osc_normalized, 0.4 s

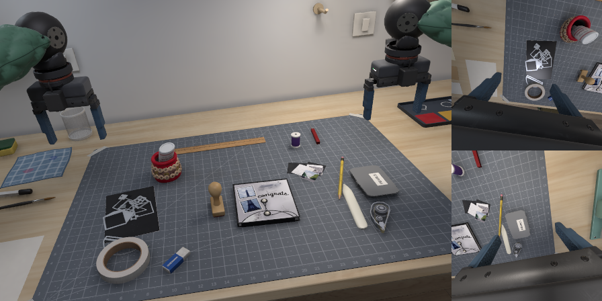R 747 -212 981, 0 0 -100, 0 -100 0, 110. L 733 504 1032, 0 0 -100, -7 -100 0, 99. Camera 39 222 1371, 85 -4 -52, -11 -99 -9

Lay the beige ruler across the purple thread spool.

[0.005, 0.004, -0.004, 0.000, 0.000, 0.001, -1.00, 0.317, -0.359, -0.154, 0.002, -0.003, -0.442, -0.58]
